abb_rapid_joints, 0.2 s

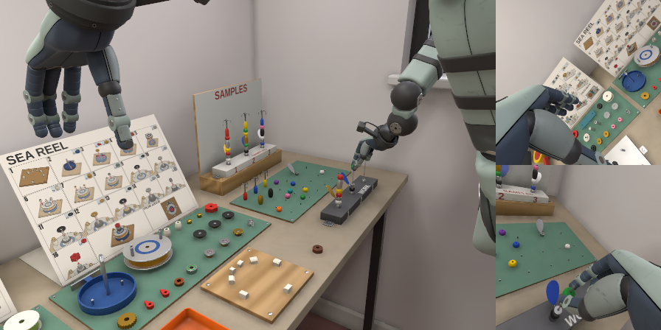R joints 141 33 23 136 58 32 63, 459 -293 895, 37 21 -91, 51 -86 1, 4, tips 13 27 105, 13 51 106, 5 37 56, -8 35 51. L joints 162 16 -65 67 -70 -44 6, 435 504 1198, -1 0 -100, -100 0 1, 81, tips 13 10 103, 18 -89 104, 3 -89 105, -11 -90 102. Torso joints 668. Base. Camera 107 697 1294, 56 -75 -36, -81 -59 -3
T_ROB_R: MoveAbsJ [140.8,33.0,23.4,136.0,58.1,31.9,63.4], vmax, fine, tool0;
T_ROB_R: g_MoveTo 4.4;
T_ROB_R: Set_thumb [13.4,27.2,104.6];
T_ROB_R: Set_index [12.9,51.3,105.8];
T_ROB_R: Set_middle [5.4,37.2,56.4];
T_ROB_R: Set_ring [-8.1,34.9,50.5];
T_ROB_L: MoveAbsJ [161.8,16.4,-64.7,67.4,-69.7,-44.4,5.8], vmax, fine, tool0;
T_ROB_L: g_MoveTo 80.6;
T_ROB_L: Set_thumb [12.6,10.3,103.3];
T_ROB_L: Set_index [17.7,-89.0,104.3];
T_ROB_L: Set_middle [3.4,-89.5,105.3];
T_ROB_L: Set_ring [-10.5,-90.1,102.1];
Set_torso [667.6];
Set_base [0.0,0.0,0.0];

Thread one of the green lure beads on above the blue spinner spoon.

T_ROB_R: MoveAbsJ [136.0,32.1,22.7,134.8,56.9,35.8,64.6], vmax, fine, tool0;
T_ROB_R: g_MoveTo 0.0;
T_ROB_R: Set_thumb [14.1,32.1,103.5];
T_ROB_R: Set_index [13.1,46.2,104.4];
T_ROB_R: Set_middle [5.4,37.2,56.1];
T_ROB_R: Set_ring [-8.1,34.9,50.1];
Set_base [0.2,0.1,0.0];
